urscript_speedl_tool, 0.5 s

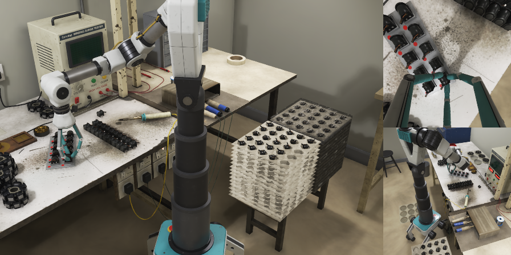R -482 989 1464, 1 100 2, 67 0 -74, 17, tips 0 -18 199, 5 3 199, -17 10 200. Base. Camera 1785, 0 51 86, 100 0 0

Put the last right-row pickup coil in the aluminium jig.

speedl(in_tool([0.001, 0.000, 0.005, -0.02, -0.05, 0.00]), a=5)
rq_move(252)
set_thumb([0.000, -0.009, 0.003])
set_index([0.011, 0.004, 0.004])
set_middle([-0.014, 0.008, 0.006])
set_base([0.000, 0.000, 0.000])
